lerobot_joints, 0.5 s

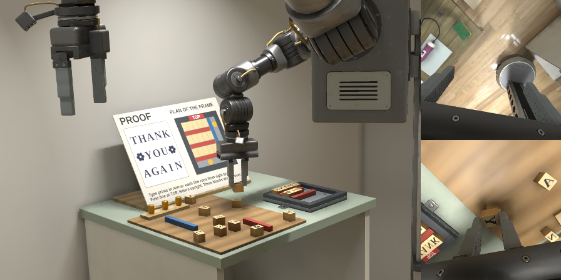R joints 64 58 -92 107 -70 -20 15, 416 -391 86, 1 0 -100, 86 51 1, 27. L joints -27 135 24 104 -68 35 131, 461 469 457, 0 0 -100, 0 -100 0, 110. Torso joints 905. Camera -31 1496 621, 26 -94 -21, -97 -26 -4
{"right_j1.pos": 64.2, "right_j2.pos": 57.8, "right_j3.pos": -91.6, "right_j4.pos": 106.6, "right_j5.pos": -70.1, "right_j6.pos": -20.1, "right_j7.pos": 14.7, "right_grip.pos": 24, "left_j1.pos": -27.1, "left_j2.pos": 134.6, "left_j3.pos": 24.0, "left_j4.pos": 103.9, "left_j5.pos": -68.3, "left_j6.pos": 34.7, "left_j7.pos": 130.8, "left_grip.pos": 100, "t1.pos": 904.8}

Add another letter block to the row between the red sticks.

{"right_j1.pos": 53.9, "right_j2.pos": 77.5, "right_j3.pos": -90.0, "right_j4.pos": 116.2, "right_j5.pos": -59.8, "right_j6.pos": -21.9, "right_j7.pos": 41.8, "right_grip.pos": 0, "left_j1.pos": -27.1, "left_j2.pos": 134.6, "left_j3.pos": 24.0, "left_j4.pos": 103.9, "left_j5.pos": -68.3, "left_j6.pos": 34.7, "left_j7.pos": 130.8, "left_grip.pos": 100, "t1.pos": 904.8}
